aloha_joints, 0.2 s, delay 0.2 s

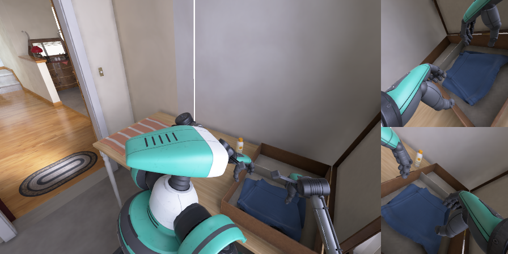R joints 87 70 -41 124 86 -74 24, 515 -184 180, 6 13 -99, 87 49 12, 60, tips 15 9 125, 21 84 126, 4 84 126, -13 85 121, -28 87 109. L joints 124 30 -77 130 68 -97 94, 442 -17 179, 11 -9 -99, -99 7 -12, 62, tips 15 -8 124, 21 -85 126, 4 -86 126, -13 -86 122, -28 -88 109. Torso joints 99. Base. Camera -83 -392 785, 47 73 -50, 84 -55 -1
[2.167, 0.532, -1.345, 2.272, 1.195, -1.697, 1.638, 0.65, 0.015, -0.008, 0.124, 0.021, -0.085, 0.126, 0.004, -0.086, 0.126, -0.013, -0.086, 0.122, -0.028, -0.088, 0.109, 1.512, 1.223, -0.720, 2.169, 1.507, -1.298, 0.417, 0.62, 0.015, 0.009, 0.125, 0.021, 0.084, 0.126, 0.004, 0.084, 0.126, -0.013, 0.085, 0.121, -0.028, 0.087, 0.109, 0.099, 0.000, 0.000, 0.000]

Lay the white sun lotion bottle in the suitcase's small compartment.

[2.194, 0.656, -1.248, 2.222, 1.298, -1.702, 1.461, 0.75, 0.015, -0.004, 0.124, 0.021, -0.090, 0.126, 0.004, -0.090, 0.126, -0.013, -0.091, 0.122, -0.028, -0.093, 0.108, 1.672, 0.992, -0.758, 2.007, 1.443, -1.467, 0.444, 0.75, 0.015, 0.004, 0.125, 0.021, 0.090, 0.126, 0.004, 0.090, 0.126, -0.013, 0.091, 0.121, -0.028, 0.092, 0.108, 0.099, 0.000, 0.000, 0.000]
